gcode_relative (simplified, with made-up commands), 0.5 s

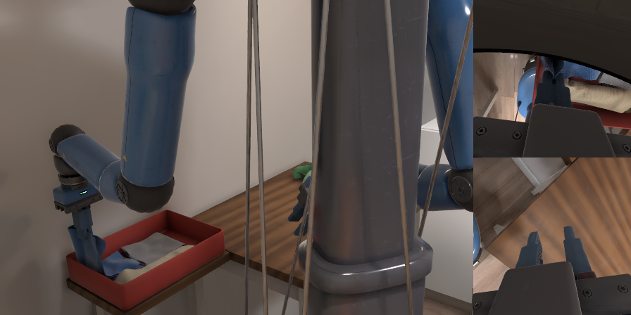R 366 -100 120, 48 33 -81, 86 -1 50, 31. L 478 383 138, 1 -2 -100, 52 -85 2, 3. Base. Camera -727 346 702, 91 -25 -33, -29 -96 -5

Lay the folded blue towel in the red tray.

T1 G91 G1 X0.1 Y-0.1 Z0.7
T2 G91 G1 X-1.4 Y2.7 Z-2.8 A0.5 B0.4 C0.0 S0.1
